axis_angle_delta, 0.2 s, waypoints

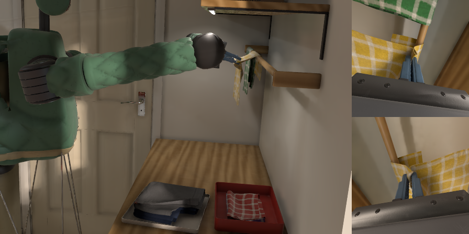R 864 112 1355, 92 -25 -31, -30 8 -95, 8. L 918 305 1348, 96 -27 -2, 2 0 100, 2. Base. Camera 251 -1641 1529, 19 95 -23, 98 -18 5

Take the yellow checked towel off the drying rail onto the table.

right position: -3.0 0.8 -2.5; rotation: 0.24 0.97 0.00 7.0; gripper: 0.6
left position: -3.1 0.8 -2.0; rotation: 0.26 0.97 0.01 17.0; gripper: 0.0
base: 0.0 0.0 0.0
